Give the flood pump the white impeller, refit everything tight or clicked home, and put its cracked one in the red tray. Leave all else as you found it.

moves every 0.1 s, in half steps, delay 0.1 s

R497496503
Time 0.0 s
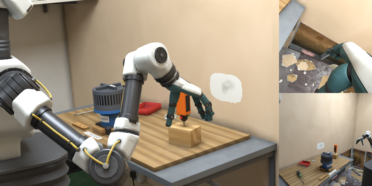C514 R529600567500600500591500540096t515488623i521606624m504606625r487607622l472604602e473617526

R497492503
R497480501e496484494
R497466501e494470495
R497452501501500498500e490456498
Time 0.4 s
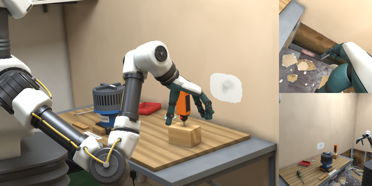C514 R529597567500600501591500540096t515488623i521606624m504606625r487607622l472604602e473614527

R496446500e493452501
R497442501e498450504
R499446502e498452505
R498448504e495452502
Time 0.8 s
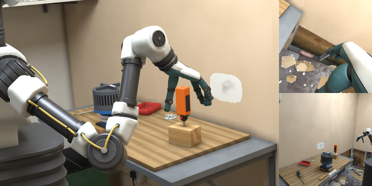C514 R529587566501600501591499540096t515488623i521606624m504606625r487607622l472604602e473607528

R497446503501500498500e494450495
R496446500e494450493
R496446500e494452493
R496442500501500498500e494448493
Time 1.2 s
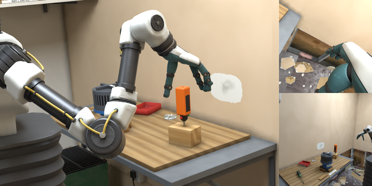C514 R528577566501600501591498540096t515488623i521606624m504606625r487607622l472604602e472597530

R495444502e495448491
R495446502e495452491
R495448502499500497500e495452491
R497446503e497450492
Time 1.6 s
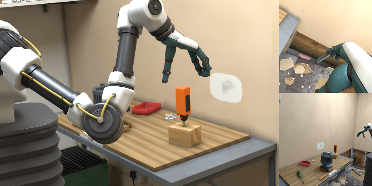C514 R528565566503600502591497540096t515488623i521606624m504606625r487607622l472604602e472585530

R497452503e494452489
R497462503500500500500e490458482
R497478501e490474482
hold
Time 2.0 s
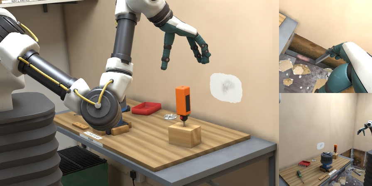C514 R528558566503600502591496541096t515488623i521606624m504606625r487607622l472604602e471578530

hold
R498496504
hold
hold
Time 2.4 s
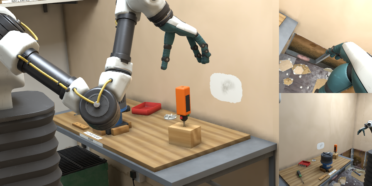C514 R528558566503600502591497540096t515488623i521606624m504606625r487607622l472604602e471578529

R497494501
R498494495 B500501502
R498496486500502500500 B500502505
R497496479500504500500 B500504508
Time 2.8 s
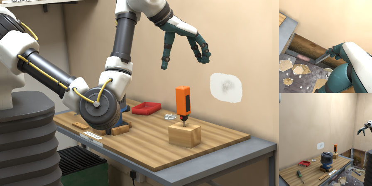C514 R528558566503600502591497541096t515488623i521606624m504606625r487607622l472604602e471577529

R496494474500504500500 B499504510
R495494472500504500500 B499505511
R495494473501504498500 B500505511
R497496479501504498500 B500504509
